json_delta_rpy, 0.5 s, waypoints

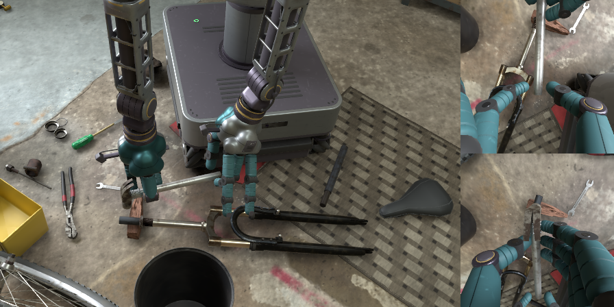R 487 -404 202, 0 1 -100, -99 -11 0, 17, tips 0 -27 231, 37 16 234, 0 18 234, -37 19 234. L 463 -194 210, 6 -33 -94, -98 -17 0, 38, tips 0 35 231, 37 -163 208, 0 -31 235, -37 -164 207. Camera 1372 -420 1402, -62 18 -76, 20 98 7

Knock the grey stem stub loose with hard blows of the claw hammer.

{"right": {"position": {"x": 1.3, "y": -0.1, "z": 2.0}, "rotation": {"roll": -0.2, "pitch": -0.1, "yaw": 0.0}, "grip": 0.01, "thumb": {"thumb_x": 0.0, "thumb_y": 17.8, "thumb_z": -7.0}, "index": {"index_x": 0.0, "index_y": -9.2, "index_z": -3.3}, "middle": {"middle_x": 0.0, "middle_y": -10.8, "middle_z": -4.5}, "ring": {"ring_x": 0.0, "ring_y": -6.5, "ring_z": -1.9}}, "left": {"position": {"x": 1.6, "y": -5.0, "z": -13.6}, "rotation": {"roll": -0.1, "pitch": -0.6, "yaw": 0.1}, "grip": 0.20, "thumb": {"thumb_x": 0.0, "thumb_y": -0.3, "thumb_z": 0.1}, "index": {"index_x": 0.0, "index_y": -2.3, "index_z": -1.5}, "middle": {"middle_x": 0.0, "middle_y": -0.8, "middle_z": 0.3}, "ring": {"ring_x": 0.0, "ring_y": -0.6, "ring_z": -0.6}}}
